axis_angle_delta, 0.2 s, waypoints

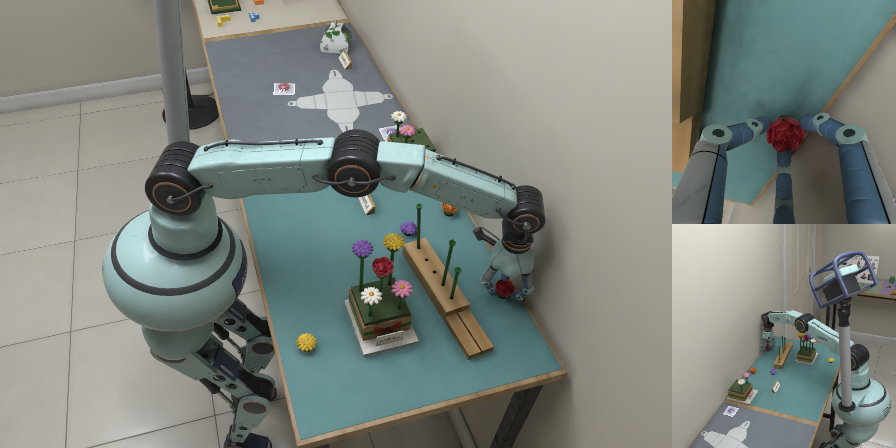R 686 -90 881, 4 1 -100, 97 26 4, 39, tips 0 -26 147, 25 14 147, -24 14 147. Base. Camera 316 -913 1944, -1 69 -72, 100 1 -1

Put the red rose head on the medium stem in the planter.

position: 0.0 0.0 0.0; gripper: 2.3; thumb: 0.0 0.9 -0.4; index: -1.2 -0.6 -0.5; middle: 1.0 -0.6 -0.5
base: 0.0 0.0 0.0
